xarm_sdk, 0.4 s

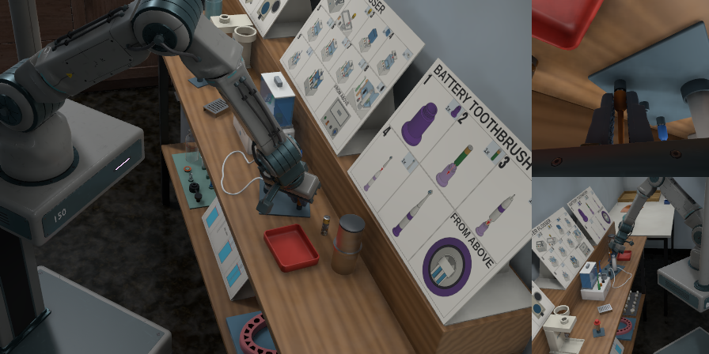R 536 285 836, 5 52 -85, -100 4 -4, 12. Base. Camera 942 -789 1811, -32 71 -63, 88 47 8
arm.set_servo_cartesian([536.4, 284.7, 835.8, -177.3, 31.2, -90.8])
arm.set_gripper_position(92)
base.move(0.0, 0.0, 0.0)

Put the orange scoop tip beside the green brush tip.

arm.set_servo_cartesian([530.1, 290.5, 868.3, -177.2, 31.2, -90.3])
arm.set_gripper_position(0)
